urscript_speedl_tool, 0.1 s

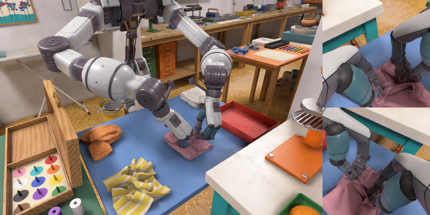R 53 532 633, 2 91 42, 69 29 -66, 0, tips 24 53 151, 32 69 155, 6 65 153. L 135 536 665, -39 91 15, -33 -29 90, 0, tips 24 -52 151, 28 -70 154, 6 -66 152. Base. Camera 585, -2 51 86, 100 5 0

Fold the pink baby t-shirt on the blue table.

speedl(in_tool([0.000, 0.006, 0.003, -0.20, -0.02, 0.02]), a=5) # right
rq_move(247) # right
set_thumb([-0.007, -0.048, 0.011]) # right
set_index([-0.003, 0.031, 0.005]) # right
set_middle([0.002, 0.022, 0.005]) # right
speedl(in_tool([0.000, 0.000, 0.000, 0.19, -0.01, -0.03]), a=5) # left
rq_move(238) # left
set_thumb([-0.003, 0.055, 0.007]) # left
set_index([0.009, -0.040, 0.002]) # left
set_middle([0.000, -0.032, 0.002]) # left
set_base([0.000, 0.000, 0.00])
